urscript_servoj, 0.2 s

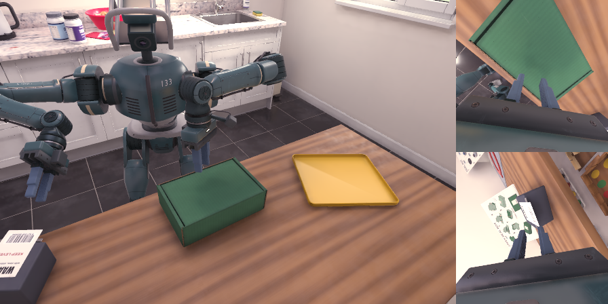R joints 118 65 -114 131 -147 69 7, 525 -263 970, 91 -10 -40, -38 20 -90, 25. L joints 123 35 -105 97 -71 88 -65, 479 146 978, 17 2 -99, 82 -56 13, 32. Torso joints 245. Base. Camera 1063 93 1473, -77 17 -61, 18 98 3
servoj([2.0646, 1.1279, -1.9944, 2.2929, -2.5687, 1.2033, 0.1229]) # right
rq_move(198) # right
servoj([2.1533, 0.6033, -1.8254, 1.6853, -1.2457, 1.5419, -1.1388]) # left
rq_move(181) # left
set_torso([0.245])
set_base([0.000, 0.000, 0.0000])

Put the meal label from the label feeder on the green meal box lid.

servoj([1.9967, 1.0837, -2.0629, 2.2572, -2.7615, 1.2092, 0.1123]) # right
servoj([2.1257, 0.6822, -1.8279, 1.6044, -1.2859, 1.5966, -1.6137]) # left
rq_move(197) # left
set_base([0.000, 0.000, 0.0001])
